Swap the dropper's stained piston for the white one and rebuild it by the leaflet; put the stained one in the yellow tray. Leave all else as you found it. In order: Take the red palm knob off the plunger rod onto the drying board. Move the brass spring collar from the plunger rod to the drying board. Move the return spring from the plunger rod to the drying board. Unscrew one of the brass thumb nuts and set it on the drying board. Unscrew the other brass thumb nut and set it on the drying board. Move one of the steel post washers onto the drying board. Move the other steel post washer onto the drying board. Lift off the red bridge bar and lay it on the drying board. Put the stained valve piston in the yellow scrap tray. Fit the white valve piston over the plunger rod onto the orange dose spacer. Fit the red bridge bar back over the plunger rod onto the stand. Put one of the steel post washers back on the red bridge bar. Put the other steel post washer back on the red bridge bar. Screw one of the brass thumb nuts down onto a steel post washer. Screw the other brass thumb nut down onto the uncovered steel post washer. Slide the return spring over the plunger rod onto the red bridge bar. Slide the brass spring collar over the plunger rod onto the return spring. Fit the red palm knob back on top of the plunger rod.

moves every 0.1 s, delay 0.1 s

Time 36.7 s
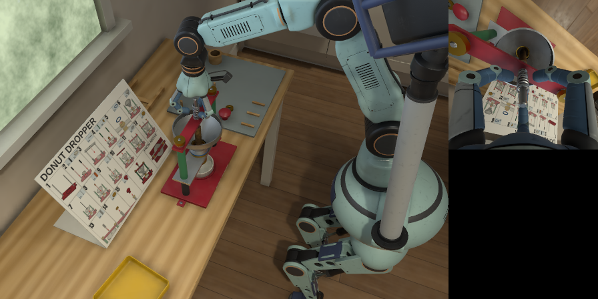C550 R481713465500600500462500407035t500475632i522513632m478513632e562623450

R500502500
hold
Rt500506500i495497500m505497500
Rt500512500i490494500m510494500
Rm510494500
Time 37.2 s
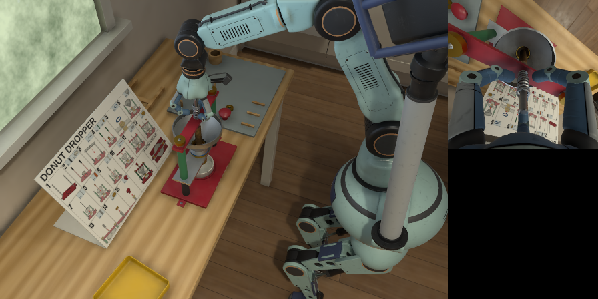C550 R481715465500600500462500407030t500478632i520512632m480512633e561623450

Rt500500499i498499499m502499499
Rt500501498i496497497m504498497
Rt500503497i494496495m506497495
hold
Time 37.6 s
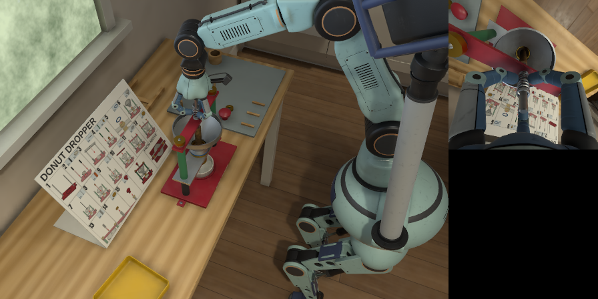C550 R481715465500600500462500407017t500483631i514508631m486508632e561623450

Rt500504498i494497497m506497497
hold
hold
R500491500
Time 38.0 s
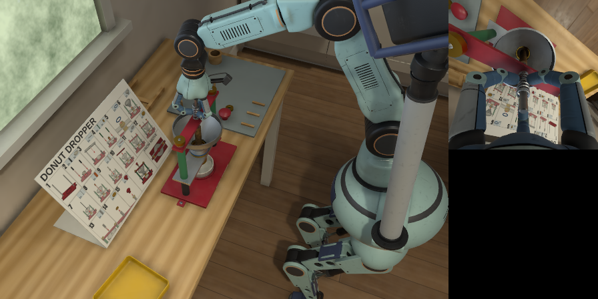C550 R481715465500600500462500407015t500484631i513507631m487508631e561623450

R500482500
R500475500
R500472500
R500471500
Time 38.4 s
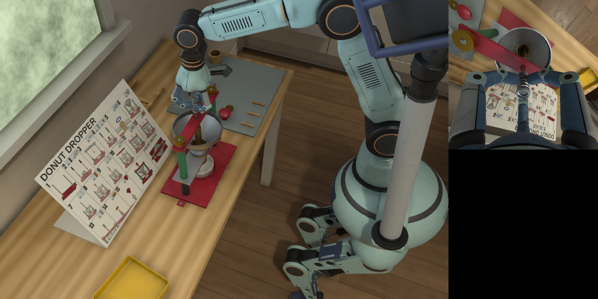C550 R481706465500600500462500407015t500484631i513507631m487508631e563622450

R500471500
R500470501
R501471503
R505477512
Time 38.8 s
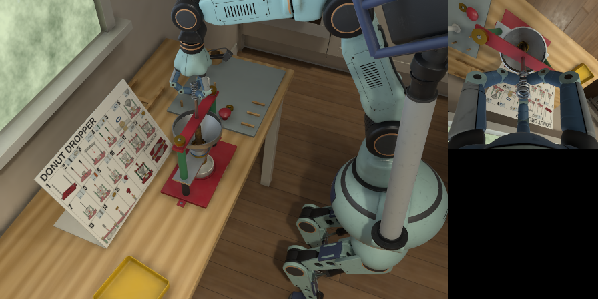C550 R481693466500600500462500407015t500484631i513507631m487508631e565621450

R509484524
R513492537
R517498547
R519501551
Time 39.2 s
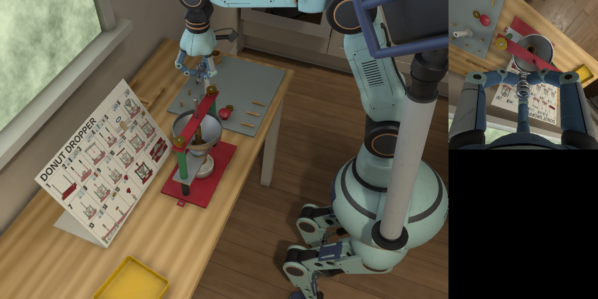C550 R485687476500600500462499407015t500484631i513507631m487508631e568620452

R519501551
R519502552
R518505551
R519509552
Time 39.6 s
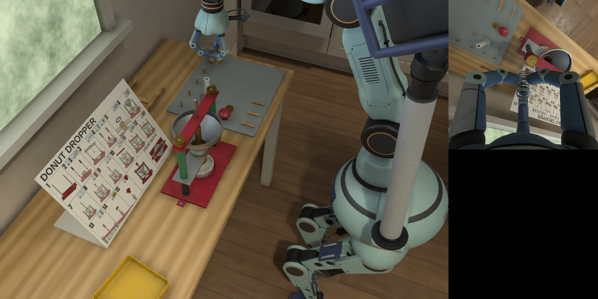C550 R493688498500600499462499407015t500484631i513507631m487508631e570620457

R519513550
R518519549
R516524546
R515531542
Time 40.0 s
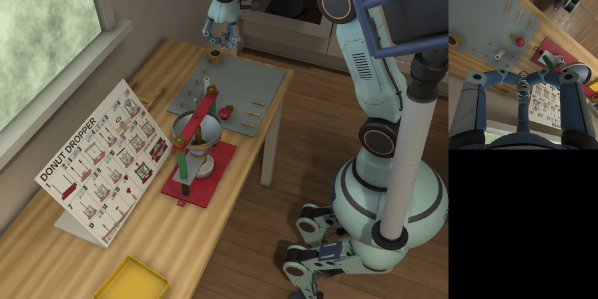C550 R503695522500600499462499407015t500484631i513507631m487508631e568623466

R514536538
R512541532
R510546527
R508550522501501500500
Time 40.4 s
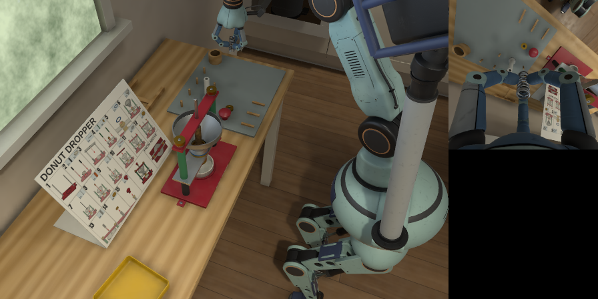C550 R509712538500600499462499407015t500484631i513507631m487508631e566628475

R506552517
R504553511501500500500
R503553507
R502554504
